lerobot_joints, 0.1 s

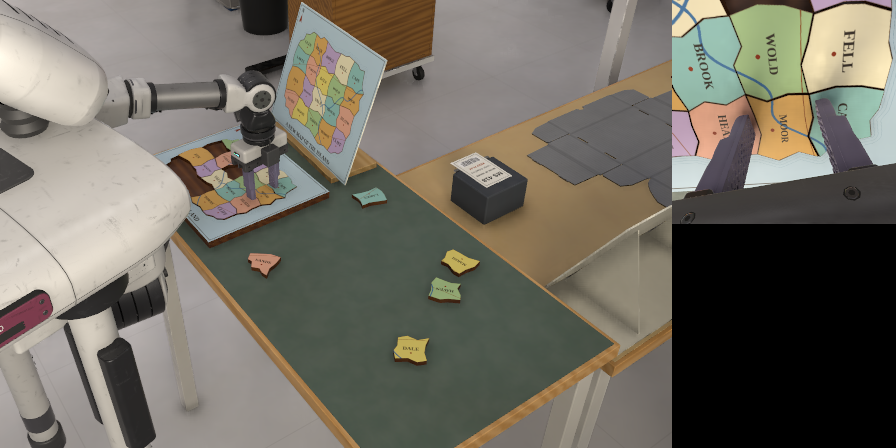R joints -72 106 99 98 74 80 -107, 716 211 32, -1 0 -100, 99 -10 -1, 50. Torso joints 575. Base. Camera -172 -760 973, 59 51 -62, 65 -76 -1
{"j1.pos": -72.5, "j2.pos": 106.5, "j3.pos": 98.7, "j4.pos": 98.3, "j5.pos": 74.4, "j6.pos": 79.7, "j7.pos": -107.3, "grip.pos": 45, "t1.pos": 575.0, "forward.pos": 0.0, "left.pos": 0.0, "turn_left.pos": 0.0}

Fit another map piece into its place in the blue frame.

{"j1.pos": -72.5, "j2.pos": 106.5, "j3.pos": 98.7, "j4.pos": 98.3, "j5.pos": 74.3, "j6.pos": 79.7, "j7.pos": -107.3, "grip.pos": 52, "t1.pos": 575.0, "forward.pos": -0.1, "left.pos": 0.1, "turn_left.pos": 0.0}
